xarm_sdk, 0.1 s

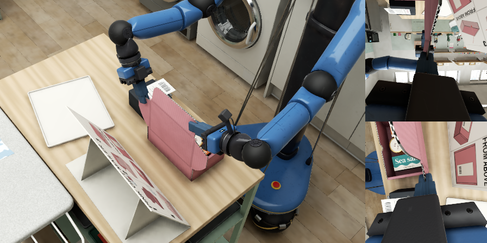R 686 -132 1048, 0 50 -87, 100 1 1, 2. L 676 88 1113, 7 -94 -34, 98 1 18, 2. Base. Camera 1276 626 2072, -46 -45 -76, -75 66 7
right.set_servo_cartesian([685.6, -132.2, 1048.0, 179.6, -29.8, 90.8])
right.set_gripper_position(18)
left.set_servo_cartesian([675.7, 88.4, 1113.3, 152.3, 67.4, 64.8])
left.set_gripper_position(18)
base.move(0.0, 0.0, 0.0)

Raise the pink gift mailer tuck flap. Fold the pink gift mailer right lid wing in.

right.set_servo_cartesian([685.0, -132.6, 1048.6, 179.6, -29.9, 90.6])
right.set_gripper_position(0)
left.set_servo_cartesian([666.3, 88.9, 1109.5, 126.2, 58.3, 40.9])
left.set_gripper_position(0)
base.move(0.0, 0.1, 0.0)
